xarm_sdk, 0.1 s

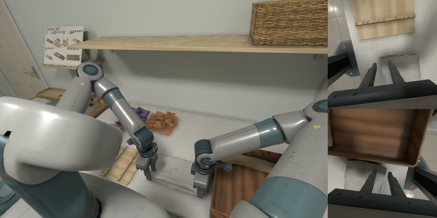R 398 -167 846, 4 0 -100, -100 2 -4, 42. L 403 78 846, 4 0 -100, 100 -1 4, 42. Base. Camera 2 -189 1533, 77 33 -54, 35 -93 -7
right.set_servo_cartesian([398.5, -167.4, 846.4, -177.5, -0.1, -90.9])
right.set_gripper_position(280)
left.set_servo_cartesian([402.9, 78.4, 845.6, 177.4, 0.1, 89.3])
left.set_gripper_position(280)
base.move(0.0, 0.0, 0.0)

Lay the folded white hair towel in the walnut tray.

right.set_servo_cartesian([404.3, -167.9, 846.6, -176.6, -0.1, -90.9])
right.set_gripper_position(373)
left.set_servo_cartesian([408.7, 78.0, 845.9, 176.5, 0.0, 89.2])
left.set_gripper_position(373)
